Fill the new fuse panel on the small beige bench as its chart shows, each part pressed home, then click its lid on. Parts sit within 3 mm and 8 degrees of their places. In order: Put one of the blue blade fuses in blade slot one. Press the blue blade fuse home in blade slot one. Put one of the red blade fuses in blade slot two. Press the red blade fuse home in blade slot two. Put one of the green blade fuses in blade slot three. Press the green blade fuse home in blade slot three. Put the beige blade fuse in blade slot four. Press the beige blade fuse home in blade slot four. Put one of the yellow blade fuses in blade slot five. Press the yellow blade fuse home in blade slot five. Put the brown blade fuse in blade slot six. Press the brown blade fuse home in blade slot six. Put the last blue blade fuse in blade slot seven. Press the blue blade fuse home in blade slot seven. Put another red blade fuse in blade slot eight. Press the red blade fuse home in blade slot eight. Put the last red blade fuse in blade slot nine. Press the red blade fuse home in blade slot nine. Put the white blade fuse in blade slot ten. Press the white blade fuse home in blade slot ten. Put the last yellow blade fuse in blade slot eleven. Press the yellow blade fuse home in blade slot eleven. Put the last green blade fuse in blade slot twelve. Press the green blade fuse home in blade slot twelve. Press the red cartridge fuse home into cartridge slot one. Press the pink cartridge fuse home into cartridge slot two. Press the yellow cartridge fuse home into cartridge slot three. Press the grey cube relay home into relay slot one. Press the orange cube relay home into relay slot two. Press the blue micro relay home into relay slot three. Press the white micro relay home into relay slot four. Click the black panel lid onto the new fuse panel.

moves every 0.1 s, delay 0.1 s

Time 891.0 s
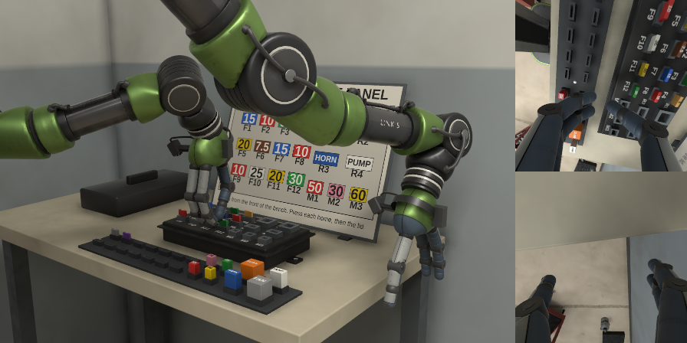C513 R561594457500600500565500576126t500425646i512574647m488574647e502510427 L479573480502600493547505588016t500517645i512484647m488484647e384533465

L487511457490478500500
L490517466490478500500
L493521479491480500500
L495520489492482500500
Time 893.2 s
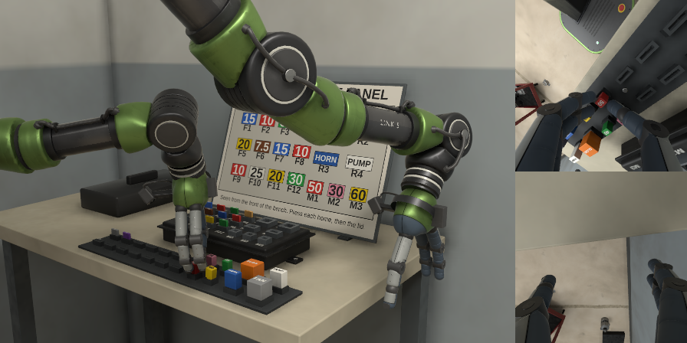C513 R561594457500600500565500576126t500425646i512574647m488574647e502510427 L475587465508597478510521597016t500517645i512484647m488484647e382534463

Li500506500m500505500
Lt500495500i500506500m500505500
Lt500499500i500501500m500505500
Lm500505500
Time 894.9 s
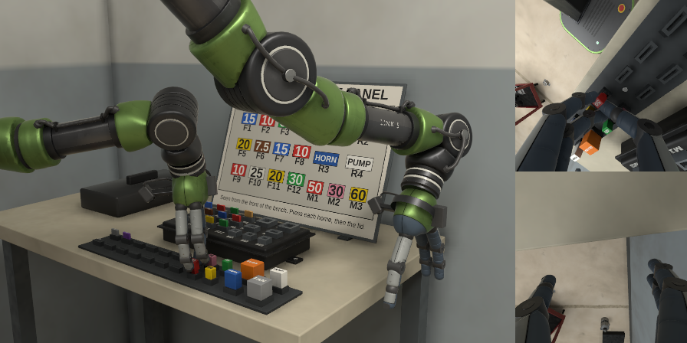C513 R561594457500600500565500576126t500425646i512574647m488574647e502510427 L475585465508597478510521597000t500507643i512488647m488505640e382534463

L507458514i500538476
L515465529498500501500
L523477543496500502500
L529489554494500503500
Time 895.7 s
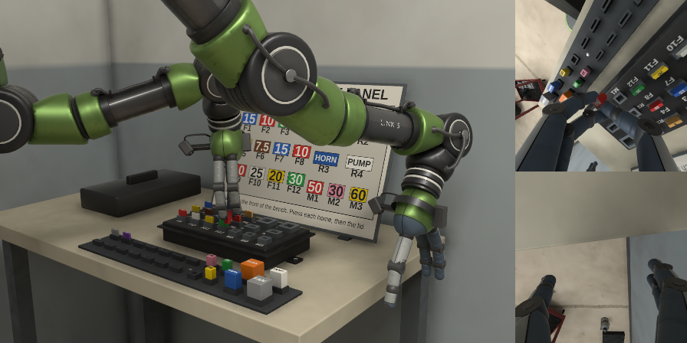C513 R561594457500600500565500576126t500425646i512574647m488574647e502510427 L489573490504595468509531594000t500507643i512488647m488505640e401527472

L504510511
hold
L499503500
hold
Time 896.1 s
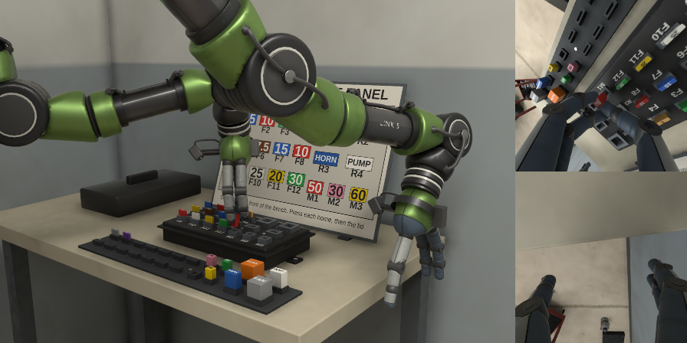C513 R561594457500600500565500576126t500425646i512574647m488574647e502510427 L491575493503594467509533594000t500507643i512488647m488505640e403526474

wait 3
Lt500470480i500539474
hold
hold
L498500501499500500500
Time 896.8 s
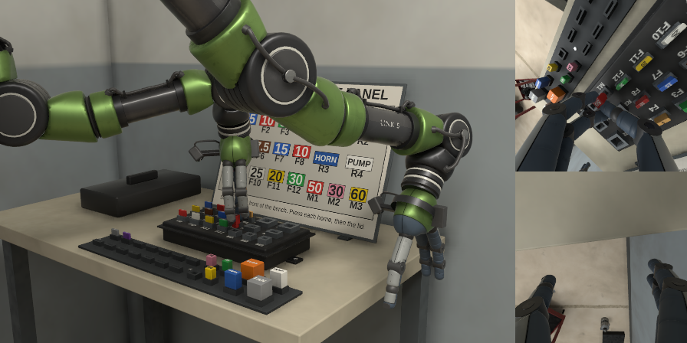C513 R561594457500600500565500576126t500425646i512574647m488574647e502510427 L491576492504594467509532594000t500507643i512488647m488505640e403526474

L498501501
L498503501
L498504500
L498504500
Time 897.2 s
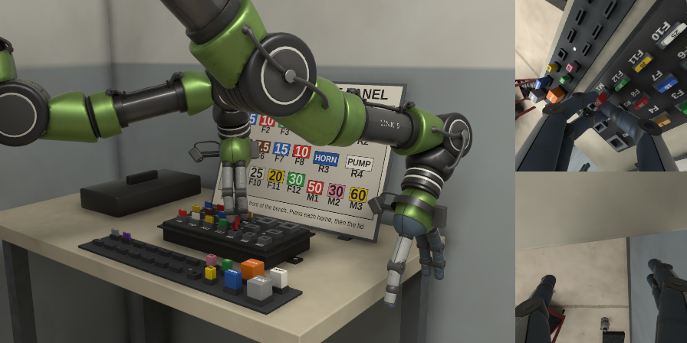C513 R561594457500600500565500576126t500425646i512574647m488574647e502510427 L491576493503594466509533594000t500507643i512488647m488505640e403526474

L498504500
L498505500
L498505500t500471481i500540473
L498506499
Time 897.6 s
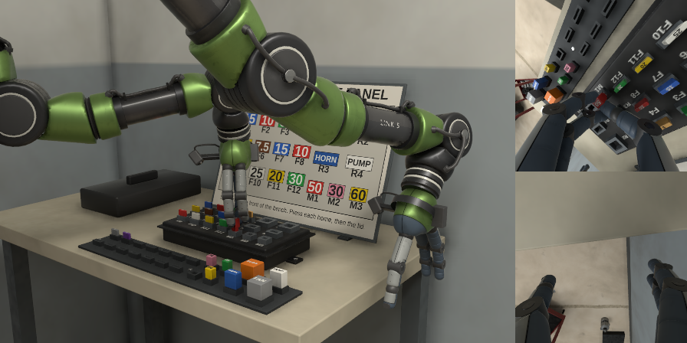C513 R560594457500600500565500576126t500425646i512574647m488574647e502510427 L490578493504594466509533594000t500507643i512488647m488505640e403526474

L498507499
L497508499
L497508499
L497508499
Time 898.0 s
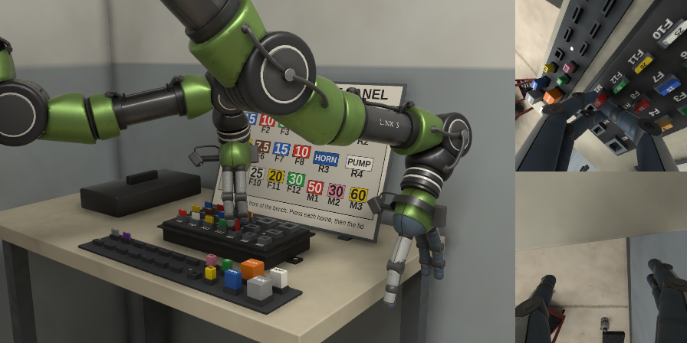C513 R560594457500600500565500576126t500425646i512574647m488574647e502510427 L491578493504594466509533594000t500506642i512488647m488505640e403526474

L497509499
L497509499t500472483i500540472
L497510499
L497510499
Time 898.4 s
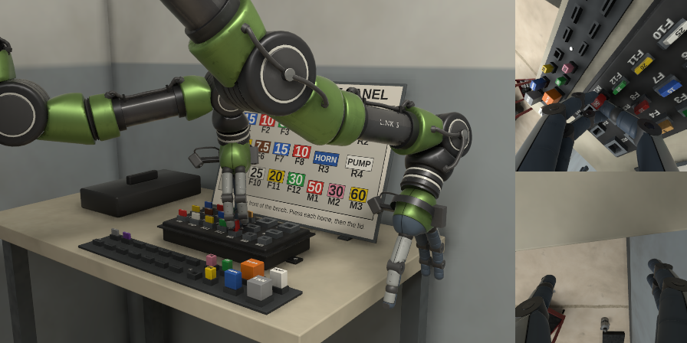C513 R560594457500600500565500576126t500425646i512574647m488574647e502510427 L490579493504594466509533594000t500506642i512488647m488505640e403526474

L497509498
Lt500469477i500536479
hold
hold
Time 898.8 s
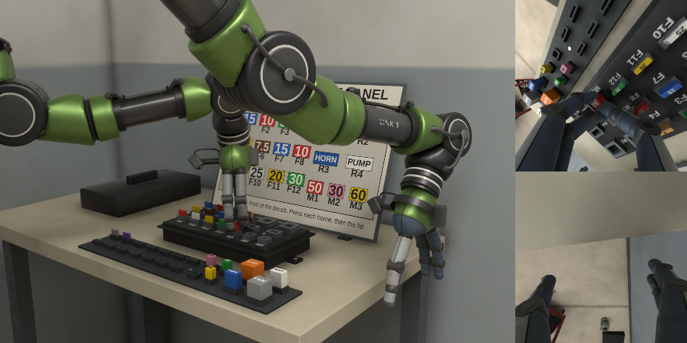C513 R560594457500600500565500576126t500425646i512574647m488574647e502510427 L490580493504594466509533594000t500504641i512486647m488505640e403526474

Lt500471479i500538478
hold
Lt500473481m500515490
L497505497
L498504497
L498502498
L498500498
L498498498
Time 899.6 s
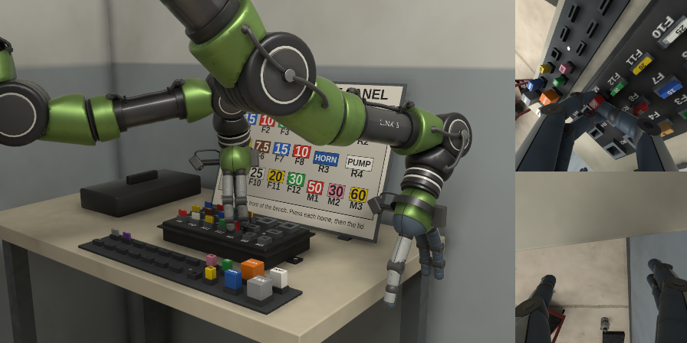C513 R560594457500600500565500576126t500425646i512574647m488574647e502510427 L491580493503594466509533594000t500503640i512486648m488505640e403526474

L498497498500500500500
L498496498
hold
hold
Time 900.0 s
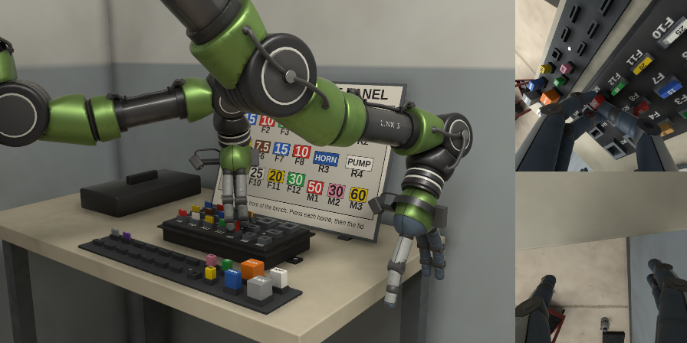C513 R561594457500600500565500576126t500425646i512574647m488574647e502510427 L490580493503594466509533594000t500504641i512486648m488506640e403526474

hold
Lt500485492i500521491m500508496
Lt500499500i500501500m500501500
Lt500501500i500499500m500499500
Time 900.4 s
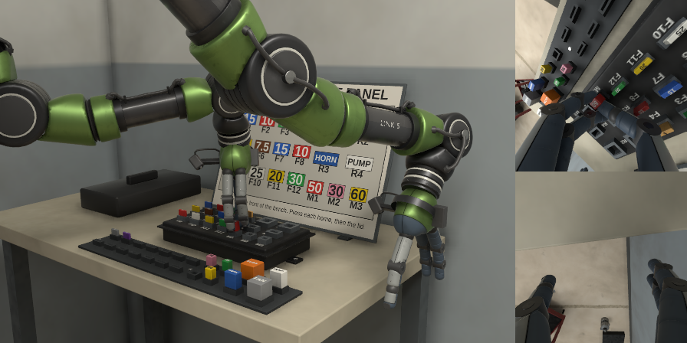C513 R561594457500600500565500576126t500425646i512574647m488574647e502510427 L490579493503594466509533594000t500505641i512486649m488505641e403526474

Lt500502499i500497499m500498499
Lt500503499i500497499m500497499
Lt500507501i500495499m500487503
Lt500508503i500497499m500483505
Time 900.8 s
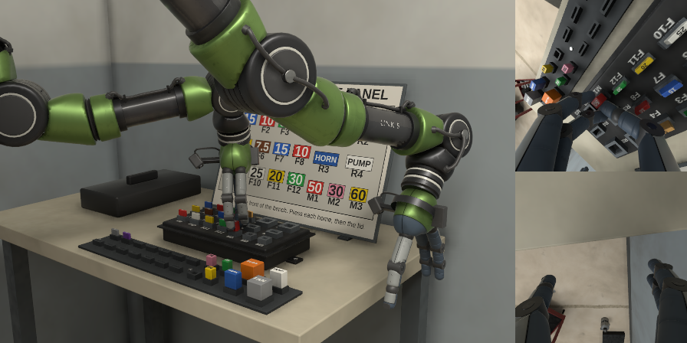C513 R561594457500600500565500576126t500425646i512574647m488574647e502510427 L490579493503594466509533594000t500508641i512483648m488504639e403526474

Lt500510504i500499499m500481506
Li500501499m500487504
L499500500t500505502
L499492500m500496502
